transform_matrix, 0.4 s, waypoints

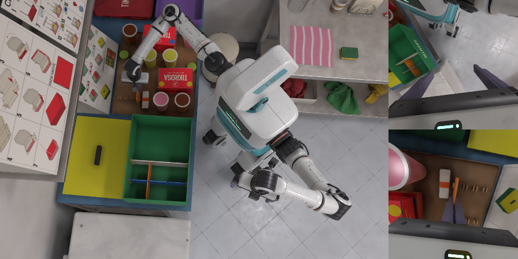R 337 -495 56, 0 0 -100, 76 -65 0, 3. L 298 273 494, 0 0 -100, -50 87 0, 128. Base. Camera 594 260 1836, -19 -22 -96, -80 60 3
right matrix: 0.647 0.762 0.002 0.337 0.762 -0.647 -0.001 -0.495 0.000 0.002 -1.000 0.056; gripper: 0.003
left matrix: -0.865 -0.501 0.000 0.298 -0.501 0.865 -0.001 0.273 0.000 -0.001 -1.000 0.494; gripper: 0.128
base: 0.000 0.000 0.000

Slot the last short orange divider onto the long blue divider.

right matrix: 0.647 0.763 0.003 0.345 0.763 -0.647 -0.001 -0.472 0.002 0.003 -1.000 0.197; gripper: 0.000
